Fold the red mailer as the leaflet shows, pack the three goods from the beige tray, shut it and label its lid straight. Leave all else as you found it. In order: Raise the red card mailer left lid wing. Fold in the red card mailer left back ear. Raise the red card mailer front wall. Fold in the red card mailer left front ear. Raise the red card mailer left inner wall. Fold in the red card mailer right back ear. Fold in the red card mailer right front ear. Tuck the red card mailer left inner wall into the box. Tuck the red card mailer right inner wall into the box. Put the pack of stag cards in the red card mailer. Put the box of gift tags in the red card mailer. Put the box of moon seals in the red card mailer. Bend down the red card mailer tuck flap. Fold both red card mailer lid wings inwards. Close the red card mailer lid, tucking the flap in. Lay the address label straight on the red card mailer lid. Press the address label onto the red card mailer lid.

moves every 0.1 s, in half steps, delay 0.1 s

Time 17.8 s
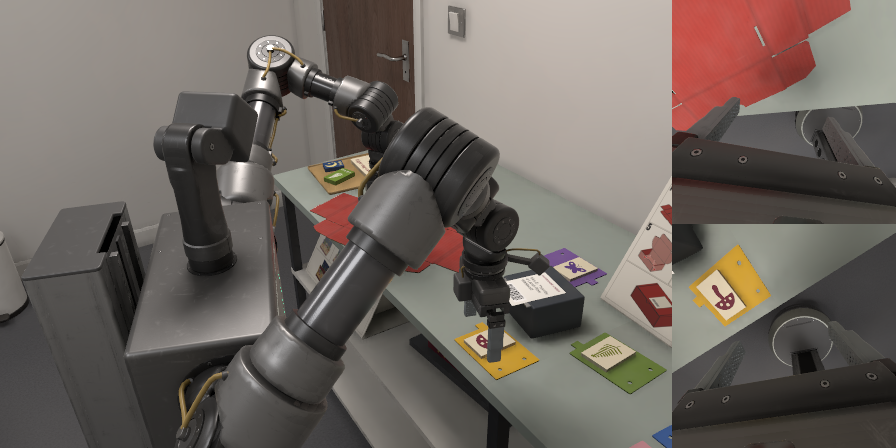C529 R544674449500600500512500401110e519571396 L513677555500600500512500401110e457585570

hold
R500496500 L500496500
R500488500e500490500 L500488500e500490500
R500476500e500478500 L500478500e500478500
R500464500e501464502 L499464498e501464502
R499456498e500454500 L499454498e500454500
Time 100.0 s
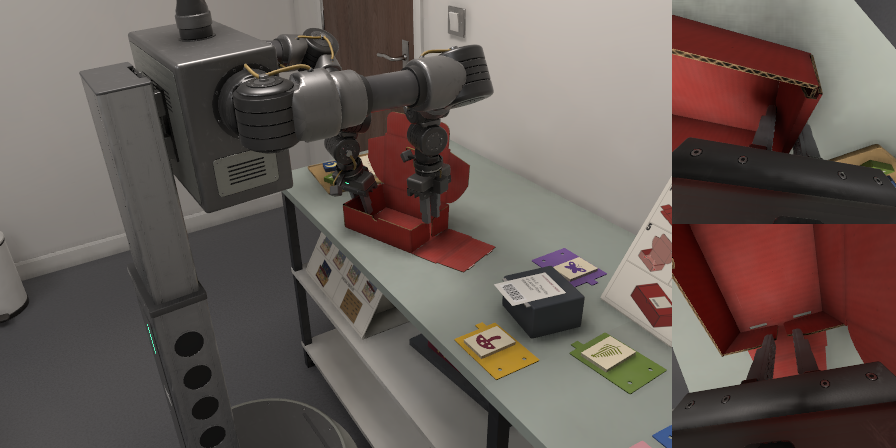C529 R541689579504600504571495570024e549586527 L501699616521596520428502569017e476600653

L504512499
L504520499
L504530499500500500497
L504538499
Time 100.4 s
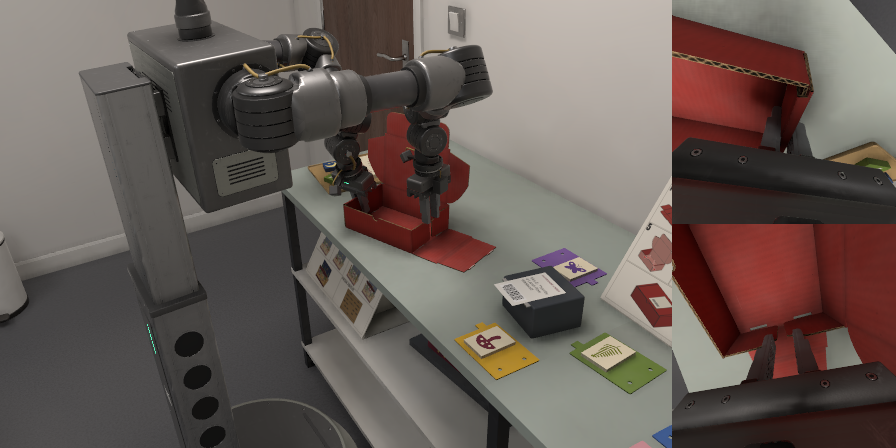C529 R541689580504600504571494570024e549587527 L500699617520596521428500569009e477600653

L504540499
hold
L504528499
L504516499
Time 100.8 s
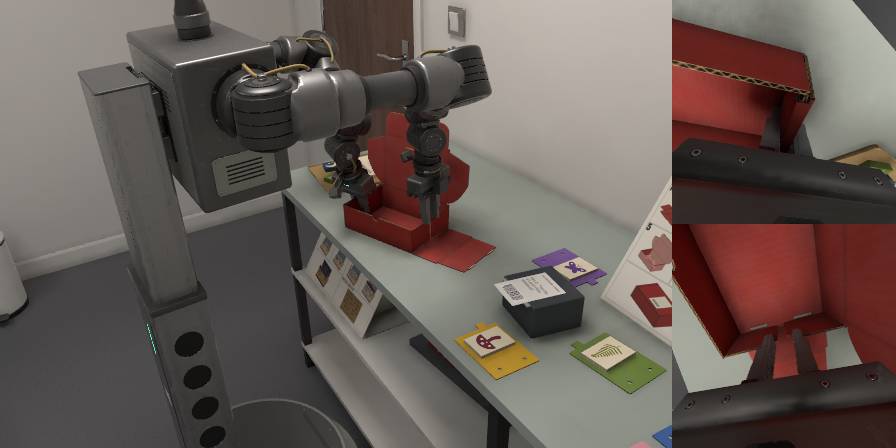C529 R540689579504600504571494570024e549587527 L500701617520596522428500569010e477601652

L504512499
hold
hold
R512494475497484502476
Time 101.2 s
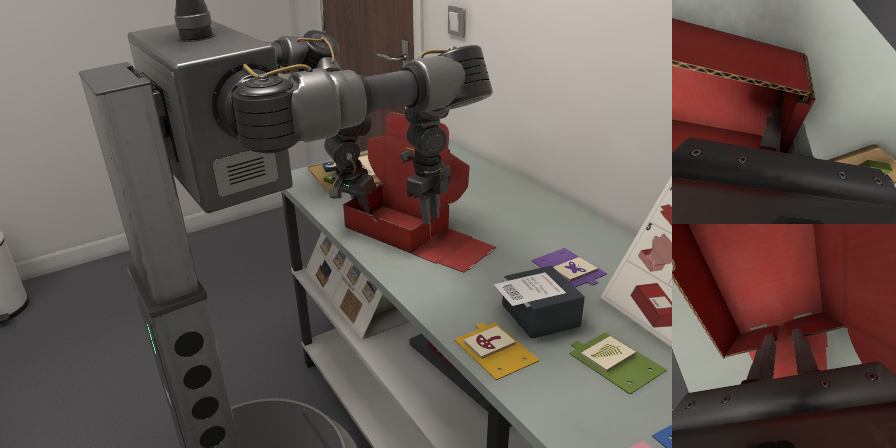C529 R541689580504600504571495570024e549587527 L500701617520596522428500569009e477602652

R523476455497466502500
R534474443495448503500
R538482452497440502500e515460465
R538494460497436502500
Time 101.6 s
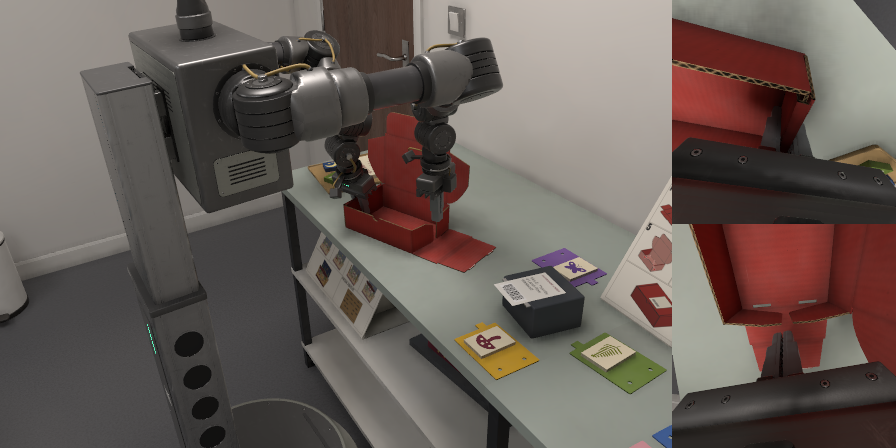C529 R545685572502600503553497584000e551582522 L500701616520596522428500569009e477601652

R540500466497434502500
R541506465497434502500e511492470
R543510463496432501500e511506470
R543514463497434499500
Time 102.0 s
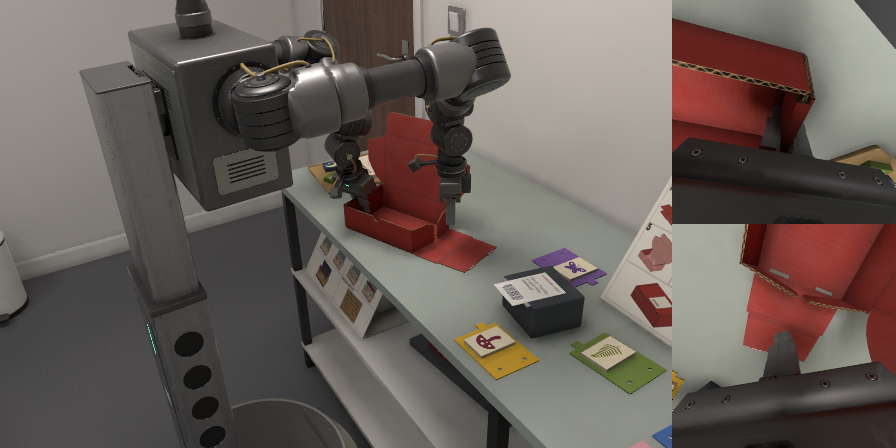C529 R552685565500600501514499599000e553578517 L500701616520596521428500569009e477601652

R542520466498434501500e511516470
R545528467500434500500e510522472 Le497508502
R545534470500432500500e511536470
R548538467500432500500e508536473
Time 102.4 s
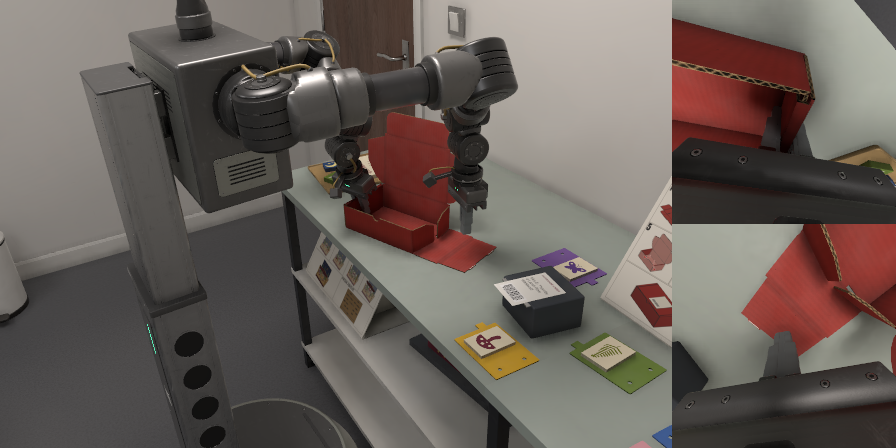C529 R559689559500600500472500596000e555581511 L500701616520596521428500569009e477602652

R546542468500434500500e506538477
R543556471500438500500e501544484
R535568476500448500500e499562491
R521562485500466500500
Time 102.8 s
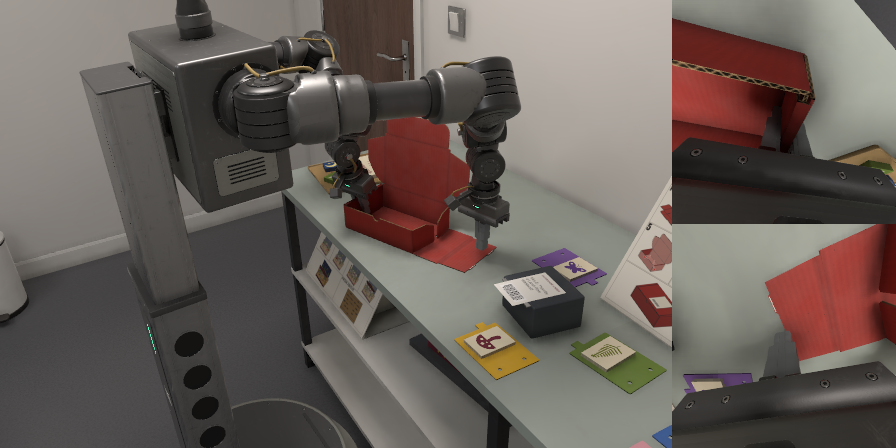C529 R567698553500600500435500576000e556588507 L500701616520596521428500569009e477601652

R509544496
R501522502
hold
hold
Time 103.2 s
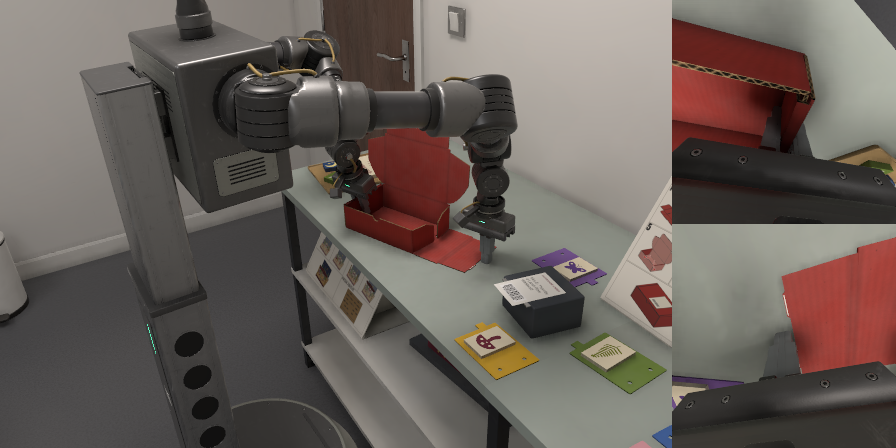C529 R569704551500600500428500569000e556595507 L500701616520596521428500569009e477602652

R493504507
R488500511
R487498513
R494494509
R492482510
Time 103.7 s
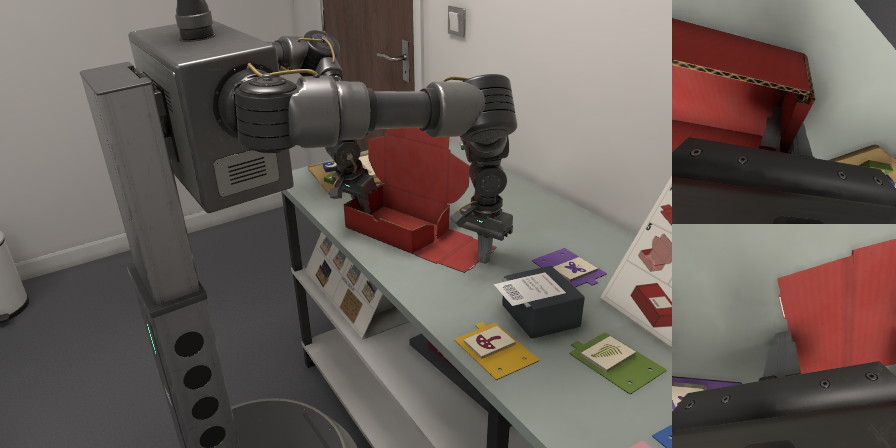C529 R568704552501600500428501569000e555595507 L500701616520596521428500569009e477602652

R492468513
R487458516
R481452522
R474454530
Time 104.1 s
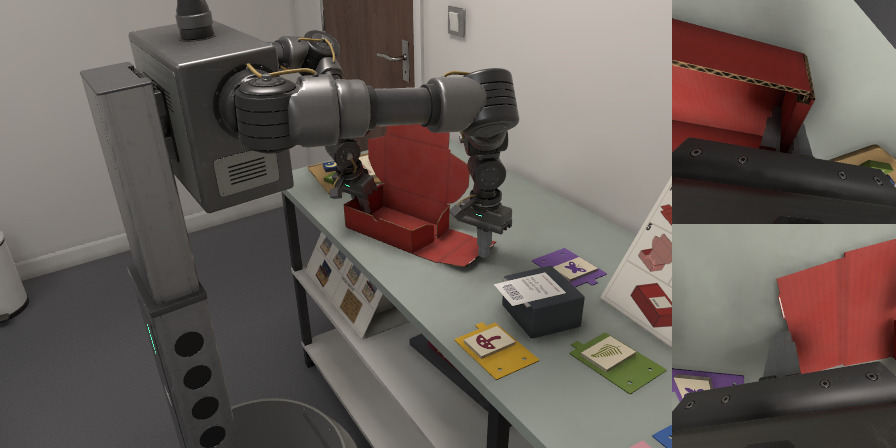C529 R568699553501600499428501569000e556592507 L500701616520596522428499569009e477602652

R474462530
R490490514
R512518492
R524542479
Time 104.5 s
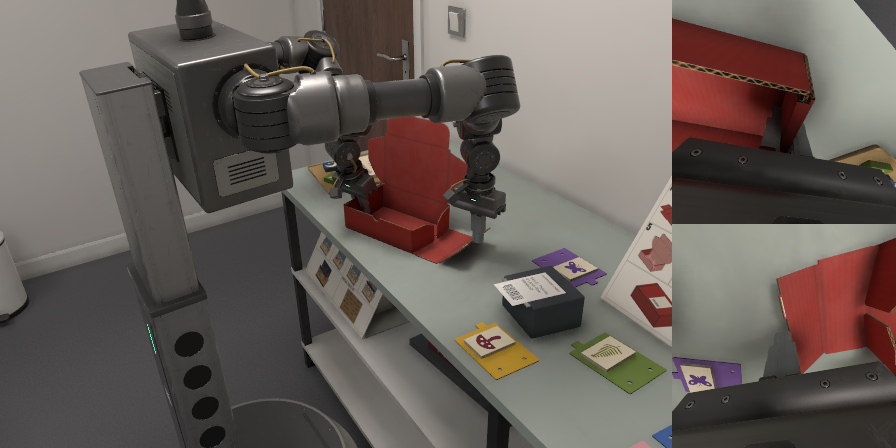C529 R565692556501600499428501569000e556587507 L500701616520596521428500569009e477602652

R526550478
R517548486
R510542490
R503526498
